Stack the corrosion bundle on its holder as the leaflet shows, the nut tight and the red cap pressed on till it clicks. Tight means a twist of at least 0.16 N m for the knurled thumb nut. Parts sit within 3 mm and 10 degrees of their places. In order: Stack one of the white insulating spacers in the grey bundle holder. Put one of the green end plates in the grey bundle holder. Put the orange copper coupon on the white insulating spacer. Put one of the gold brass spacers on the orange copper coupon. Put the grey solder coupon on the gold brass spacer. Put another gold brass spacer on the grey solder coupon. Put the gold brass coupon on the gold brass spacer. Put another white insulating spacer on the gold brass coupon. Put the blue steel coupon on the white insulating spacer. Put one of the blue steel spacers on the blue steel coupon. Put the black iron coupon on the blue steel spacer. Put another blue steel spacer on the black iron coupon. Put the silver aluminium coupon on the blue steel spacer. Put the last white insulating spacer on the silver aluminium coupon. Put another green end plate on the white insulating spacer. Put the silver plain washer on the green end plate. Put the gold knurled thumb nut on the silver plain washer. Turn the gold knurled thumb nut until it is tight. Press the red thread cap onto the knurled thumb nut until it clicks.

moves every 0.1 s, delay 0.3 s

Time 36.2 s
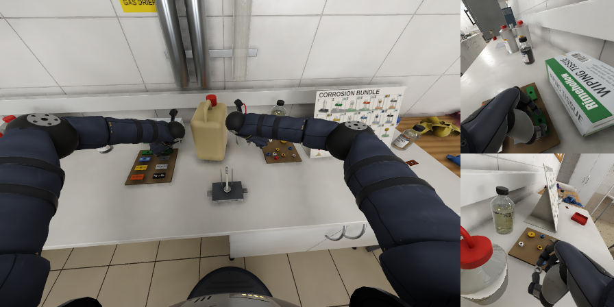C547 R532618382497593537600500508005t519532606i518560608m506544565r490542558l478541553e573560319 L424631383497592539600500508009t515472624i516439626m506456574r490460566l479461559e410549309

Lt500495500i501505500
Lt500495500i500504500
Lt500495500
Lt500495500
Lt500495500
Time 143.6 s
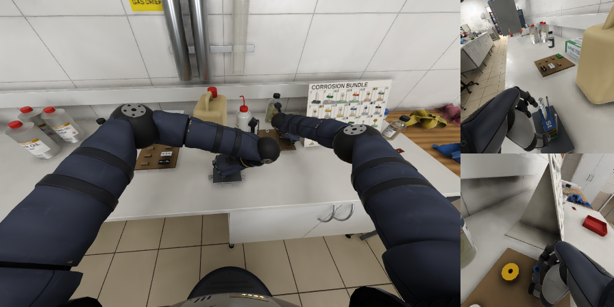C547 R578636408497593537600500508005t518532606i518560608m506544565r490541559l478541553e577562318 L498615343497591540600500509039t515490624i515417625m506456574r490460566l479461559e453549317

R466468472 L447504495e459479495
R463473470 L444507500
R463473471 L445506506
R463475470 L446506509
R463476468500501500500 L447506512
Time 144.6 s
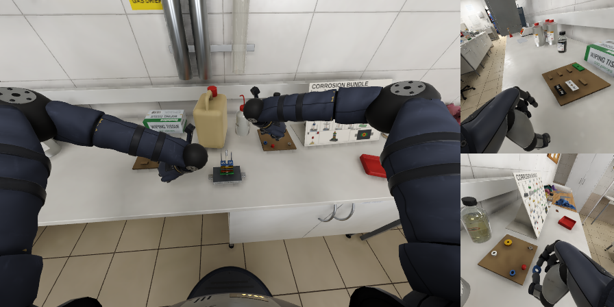C547 R541604378497592538600500508005t518532606i518560608m506545565r490541559l478541553e580535316 L444620343497591540600500508039t515490624i515417625m506456574r490460566l479461559e407537306

R459486467e470482500 L456505517e471510480
R459489466e466481499 L462504515e476514482
R459493465 L472503511e482511486
R459496466 L482502507
R464500471t499501499e467497499 L493501504
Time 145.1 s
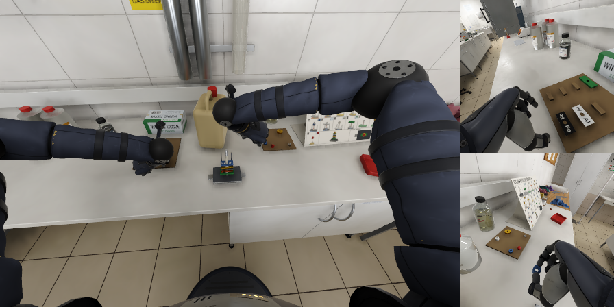C547 R522596362497592538600500508005t518532606i518560608m506545565r490541559l478541553e569529317 L421623352497591540600500508039t515490624i515417625m506456574r490460566l479461559e393540297

R471503475i501497498m500500501r500501500e470497497
R479503482l501499501e479500498 L500499500
R486503488499500500500m500499502r500500501e489509502 L500499499
R494502494i500497499e497510503
R499501499r500500501l500500501e500504501
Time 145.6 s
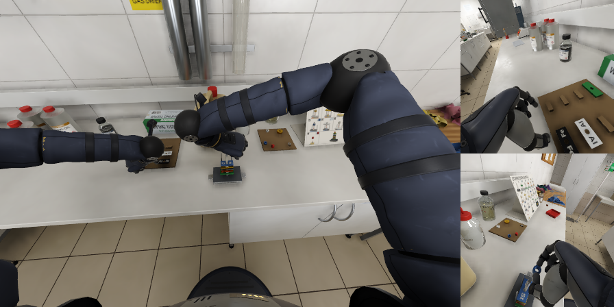C547 R503596346497592538600500508005t517532606i518560608m506544566r490542559l478541553e552525316 L415623355497591541600500509039t515490624i515417625m506456574r490460566l479461559e388543293

hold
hold
hold
hold
hold
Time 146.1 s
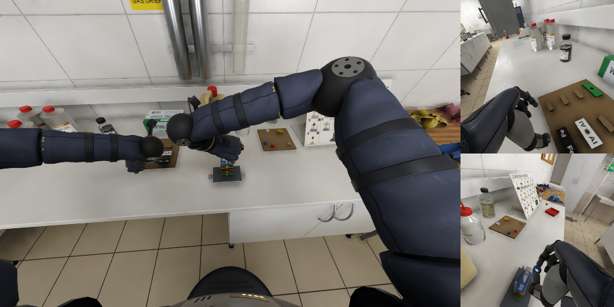C547 R500597344497593537600500507005t517532606i518561608m506543567r490542560l478541555e549528317 L414623355497591541600500509039t515490624i515417625m506456574r490460566l479461559e388543293

R499500505
R498500509e500507502
R497500509e500511503
R498501507e500511503
R499503505
R500503503
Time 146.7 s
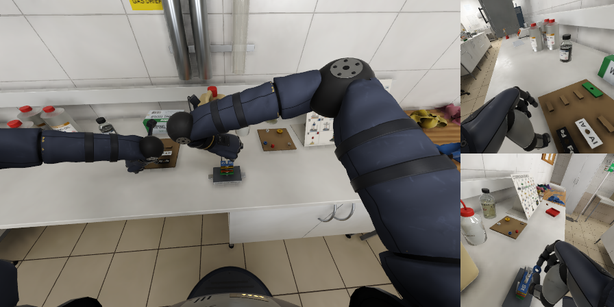C547 R500596346497593537600500508005t517532606i518561608m506543567r490542560l478541555e549529317 L414623355497591541600500509039t515490624i515417625m506456574r490460566l479461559e388543293

R500503500
R500504499
R500505500
R500506500
R500507500
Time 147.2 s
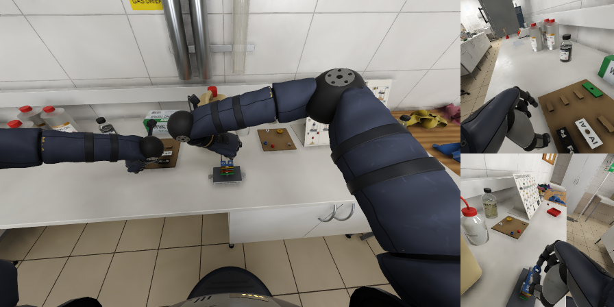C547 R499598349497593537600500508005t517532606i518561608m506543567r490542560l478541555e549532318 L414623355497591541600500509039t515490624i515417625m506456574r490460566l479461559e388543293

R500510500e501514503
R500515500e502521504
R500519500e501520503
R500522500e500522503
R500524499e500520502
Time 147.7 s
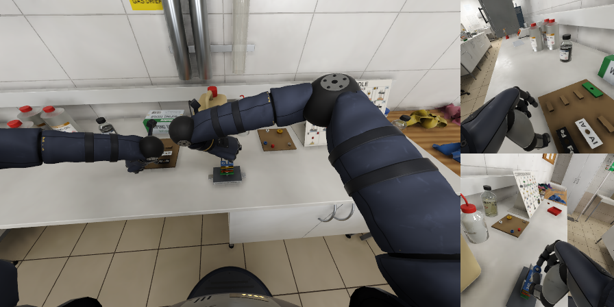C547 R499602349497593537600500508005t517532606i518561608m506543567r490542560l478541555e549536319 L414623355497591541600500509039t515490624i515417625m506456574r490460566l479461559e388543293

R501521499e500519501
R500516500e501517501 Le500499500
R500510500e500510501
R500506500
R500504499t500500499i500499500
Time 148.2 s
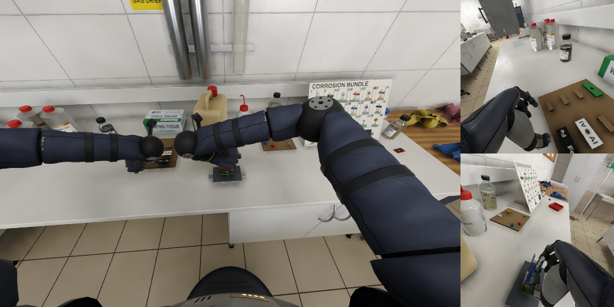C547 R499612348498593537600500508005t517532606i518561608m506543567r490542560l478541555e549546320 L414622355497591541600500509039t515490624i515417625m506456574r490460566l479461559e388542293

Rt500499500i500501500
Rt500498501i500502500
Rt500496500i500503499
Rt500495501i500504500
Rt500496500i499506500m500500503r500500502l500500502
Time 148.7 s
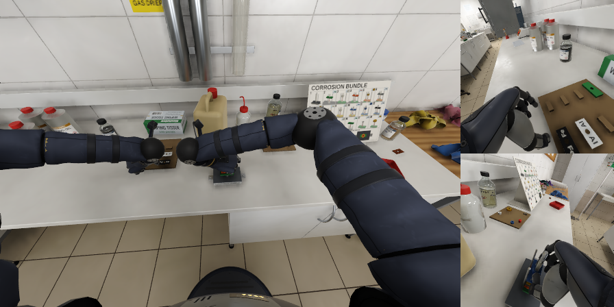C547 R499618348497593537600500508006t517531606i518561608m506543567r490542560l478541555e548552320 L414625355497591541600500509039t515490624i515417625m506456574r490460566l479461559e388543293

Rm500500505r500498503l501498503
Rm500500505r500498503
Rr500499503l500499502
Rm500500502l500500502
Rr500500502
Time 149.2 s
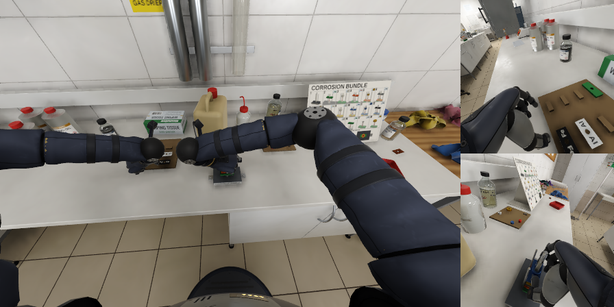C547 R499618348497593537600500508015t517526607i517568608m506543570r490541562l478540556e548551320 L414625355497591541600500509039t515490624i515417625m506456574r490460566l479461559e388543293

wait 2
R501499493 L508498502
R503498485 L516497505
R510498484500498501500e511493501 L524499509
R518500488500495501500e517488501 L527503512500499500500
R529503498500490500500e530488501 L520507510
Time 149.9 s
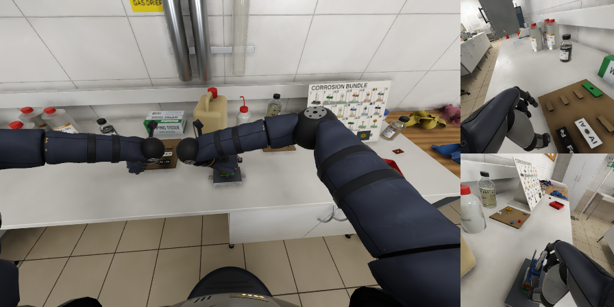C547 R499618346497593537600500508015t517525607i517569608m506543574r490540566l479539559e550551320 L417624355497591541600500509039t515490624i515417625m506456574r490460566l479461559e391543295

R537505508500486499500e542492500 L510509507
R538505515500484500500 L504506504
R536507516499482500500
R533505517500482500500
R530505518500482500500
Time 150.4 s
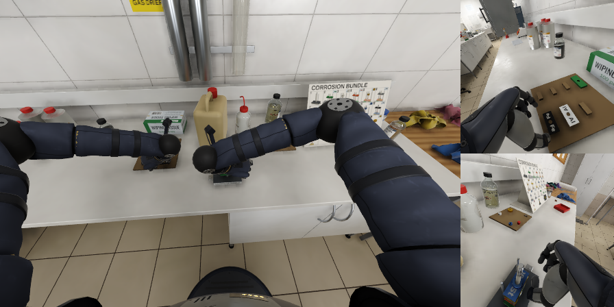C547 R511619344492593537598500522015t517525607i517569608m506543574r490540566l479539559e562547320 L426627360496591541600500510039t515490624i515417625m506456574r490460566l479461559e398546301

R528505519500482500500
R527504520500482500500
R526504520500482500500
R524504521501482500500
R523504522501482500500
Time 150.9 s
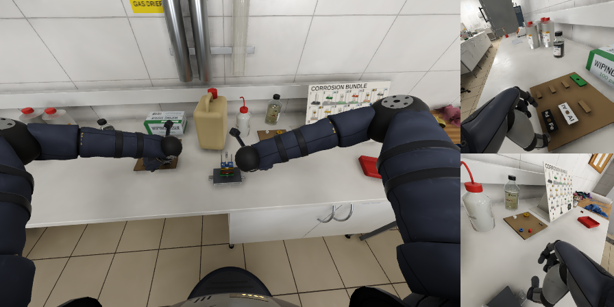C547 R528622354480593532585500553015t517525607i517569608m506543574r490540566l479539559e586543316 L426628360496591541600500510039t515490624i515417625m506456574r490460566l479461559e398546302

R522504524500482500500
R520503526500481500500e524502484
R519503528500481500500e521509486
R518503530500482500500e518512488
R516503533500483501500e511512493
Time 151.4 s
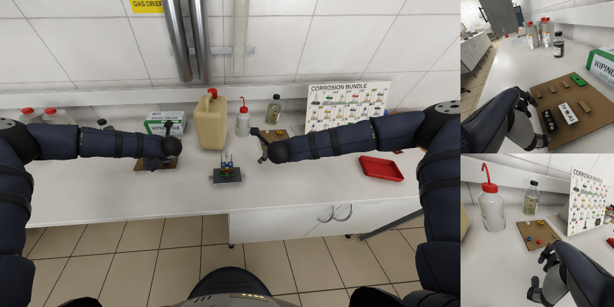C547 R540625365471593523562500579015t517525607i517569608m506543574r490540566l479539559e603541307 L426628360496591541600500509039t515490624i515417625m506456574r490460566l479461559e398546302

R514504537500482501500e501509500
R513506540500482500500e493508506
R510508540500485500500e486510511
R507511536501489501500e483515513
R502512525501493501500e486518510
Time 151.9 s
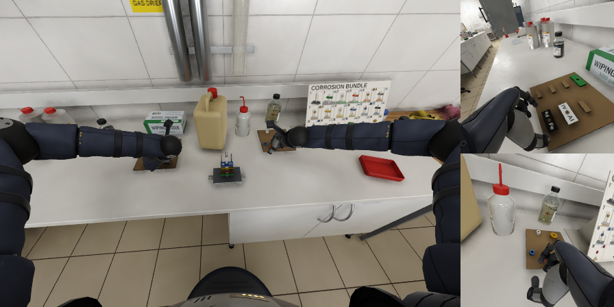C547 R549626382465593511531501595015t517525607i517569608m506543574r490540566l479539559e610545303 L426627360496591541600500509039t515490624i515417625m506456574r490460566l479461559e398546302

R499511513 L500500500
R498507504
hold
hold
hold
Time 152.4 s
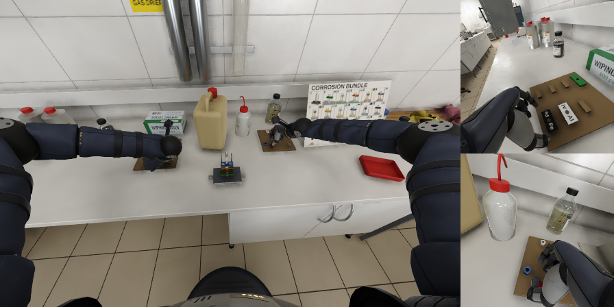C547 R552632397463593504512500599015t517526607i517569608m506543574r490540566l479539559e603552308 L426628360496591540600500509039t515490624i515417625m506456574r490460566l479461559e398546302

hold
hold
hold
R494501502 L500503504
R489504503 L499506508500501500500
R489507503 L499508510
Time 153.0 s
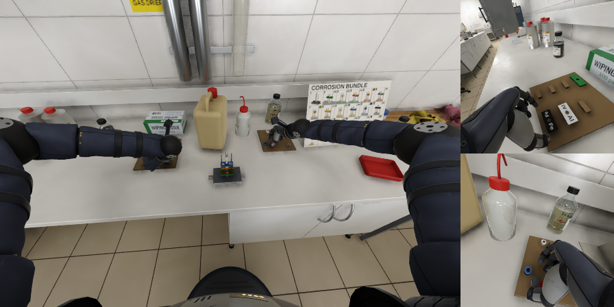C547 R552633397463593505513500599015t517526607i517569608m506543574r490540566l479539559e603553308 L426628360496591541600500509039t515490624i515417625m506456574r490460566l479461559e398546302

R491508503 L500509508
R495509501 L500509505
R498509500 L500507503
R501508500 L500506501
R501506500 L500504500
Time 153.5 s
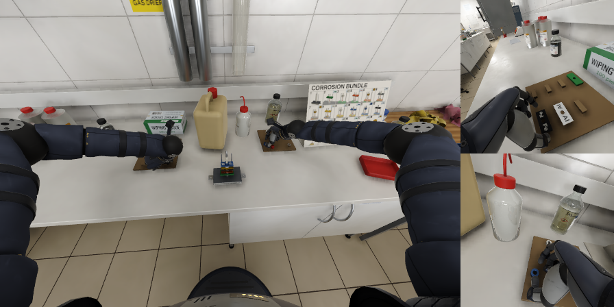C547 R548635399463593505513500599015t517526607i517569608m506543574r490540566l479539559e599555310 L426631364497591540600500509039t515490624i515417625m506456574r490460566l479461559e400548303

R500503500 L500502500
hold
hold
Rt501504500i501495500 Lt500496500i500504500
Rt501505500 Lt500495500i500505500
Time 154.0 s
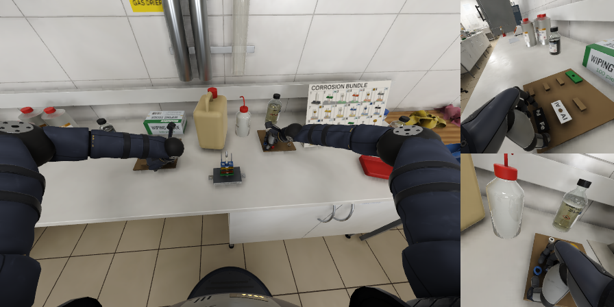C547 R547639399463593505513500599015t517526607i517569608m506543574r490540566l479539559e598557311 L426634365497591541600500509039t515490624i515417625m506456574r490460566l479461559e401550304

Rt500504500i500495500 Li500505500
Ri501495500 Lt500496500i500505500
Rt500501500i501495500 Lt500496500i500505500
Rt500502500i501494500 Lt500501500i500501500
Ri500499500 Lt501496499i501505499m500500499r500500499l500500499
Rt500501498i500498498r500501500 Lt501494499i501506499m500500497r500500497l501500497
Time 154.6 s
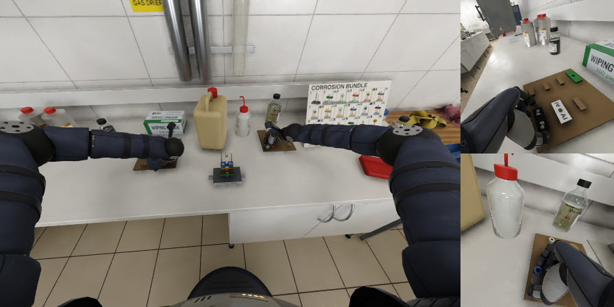C547 R547639399463593505513500599008t517530607i518563608m506543574r490540566l479539559e598557311 L426634365497591541600500509031t515486624i515422626m506456574r490460566l479461559e401550304

Rt500502498i500497497m500500497r500500498l501501498 Lt501492499i501507499
Rr500500497 Lt500493500m500500497r500500497l501500497
Rt501503499i501496499m500500497r500500497l501500497 Lm500500497r500500497
Rm500500497r500500497l500500498 Lm500500497l500500498
Rt500502499m500500497r500500497l500500498
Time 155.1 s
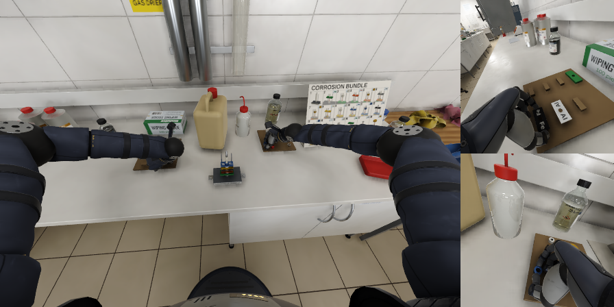C547 R547639399463593505513500599005t517531606i518560608m506543573r490540565l479539559e598557311 L426634365497591541600500509030t515485624i515424625m507456571r490460563l479461557e401550304

Rm500500497l500500498 Lm500500497r500499498l500499498
R500496500 L500496500
R501492499500501500500m500501498r500501498l500501498 L501490499
R504486497500505500500 L506481497r499499499l500499499
R508484494500510500500 L513474493
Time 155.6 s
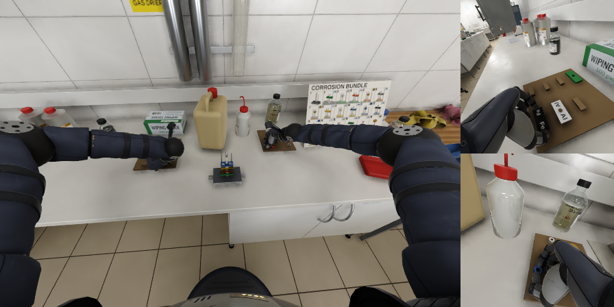C547 R547639399463593505513500599004t518532606i519560608m506543568r490540561l479540555e598557311 L426634365497591541600500509030t515485625i515424625m507456567r491460560l479460554e401550304

R511486492500514500500i500495498m500500499r499501499 L524468488
R513491492500517500500 L534467484
R512495493500518500500 L539468483
R511497494500518500500 L541470482
R509497494500518500500 L542471481e525481510
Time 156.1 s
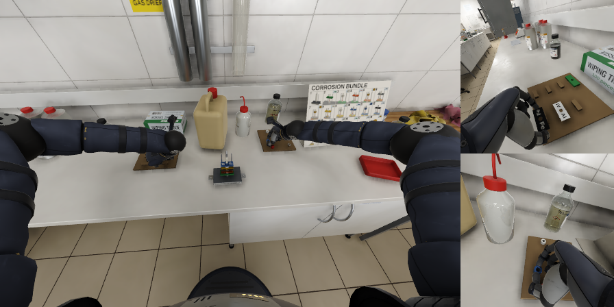C547 R551632397464593510526500596005t518532606i518560608m506544566r490541558l479541553e602553308 L432623362497591541600500509030t515485625i515424625m507456566r490459558l478459553e401544304

R509497493500518500500 L542472480e530478510
R510497493500518500500 L544473480e531482510
R510498494500518500500 L545475481e533488510
R508499494500517500500 L546479483e536489509
R508500494499517500500 L548482485500501500500e541493509
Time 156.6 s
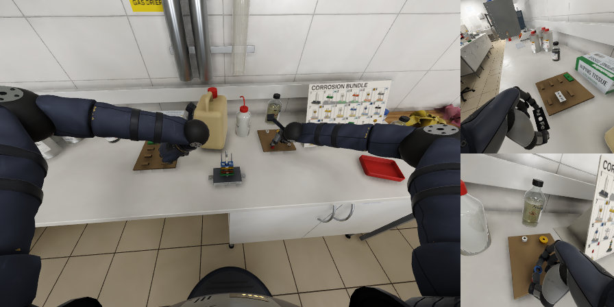C547 R557630394469593522557500582005t518532606i518560608m506544565r490541558l478541553e605553306 L454606352497591541600500509030t515485625i515424625m507456566r490459558l478459553e413534308

R509499494499518500500 L550485488
R509499494500518500500 L550490490
R509499494500518499500 L546496494
R509499494500518499500 L540501498
R510499494500518500500 L528504501
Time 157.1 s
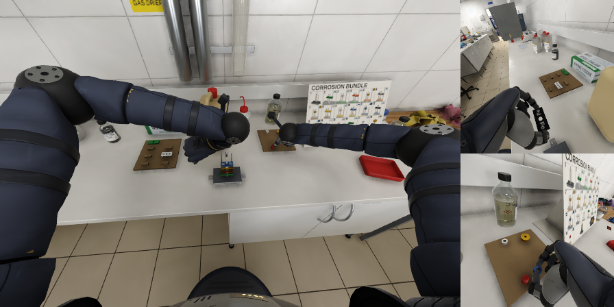C547 R562629391478593530581500558005t518532606i518560608m506544565r490541558l478541553e604554307 L479595343497591541600500508030t515485625i515424625m507456566r490459558l478459553e433530313

R511499493499518500500 L517504501e516511502
R512499492499518500500 L508503501
R512500492500517500500
R513500493500513500500
R512500494500508500500
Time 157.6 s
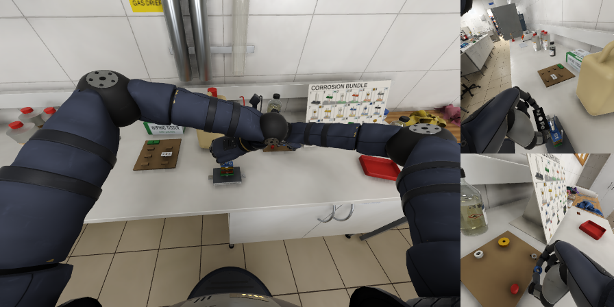C547 R568629388489593536596500528005t518532606i518560608m506544565r490541558l478541553e600555309 L498595342496591541600500508030t515485625i515424625m507456566r490459558l478459553e451533315

R507499496500504499500
R502500498
hold
hold
L499499505500499497500
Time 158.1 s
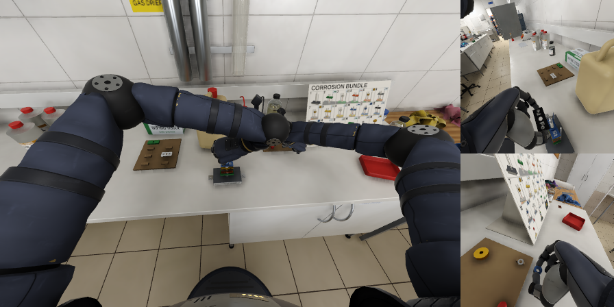C547 R574629384497593538600500507005t518532606i518560608m506544565r490541558l478541553e600556309 L499595342497591541600500508030t515485625i515424625m507456566r490459558l478459553e451534315

L499499511500498494500e493494499
L499500512500499493500e492491498
Re499496501 L499500510501499493500t501493499m500499500r500499500e491491498
R500499500 L499501506501499494500e492494499
L499502503500500495500e495495499
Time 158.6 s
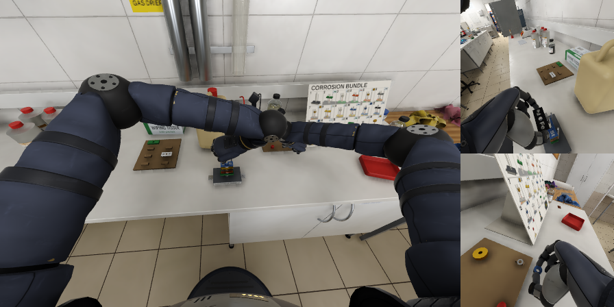C547 R575629384498593538600500507005t518532606i518560608m506544565r490541558l478541553e600556309 L498595345501591541599494509030t515485625i515424625m507456566r490459558l478459553e449532315

hold
Rt499501500i501495497r500501500
hold
hold
hold
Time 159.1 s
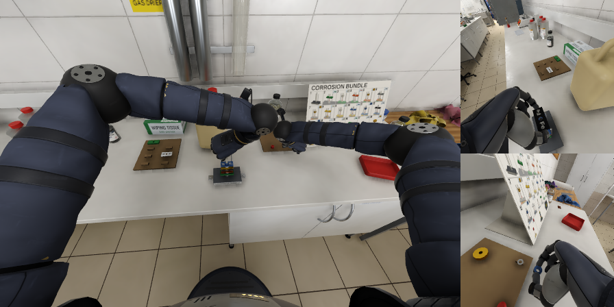C547 R575629384498593538600500507005t518532606i518560608m506544565r490541558l478541553e600555310 L498596348509591541599486510030t515485624i515424625m507455566r490458558l478459553e447530314

hold
L500501500
L500503500
L500504500
L500505499
L500505499
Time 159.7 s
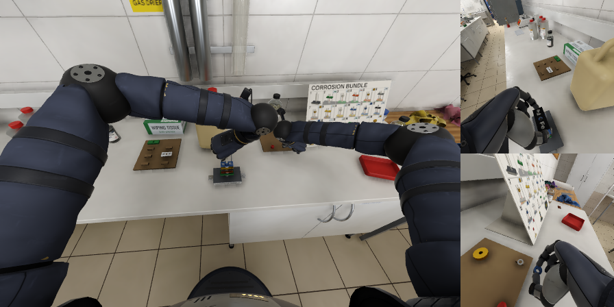C547 R575629384498593538600500507005t517532607i518560608m506544565r490542558l478541553e600555310 L498596348509591541599486510030t515485624i515424625m507455566r490458558l478459553e446530314

L499507499
L499509500
L499512500
L500514500
L500515500500500502500
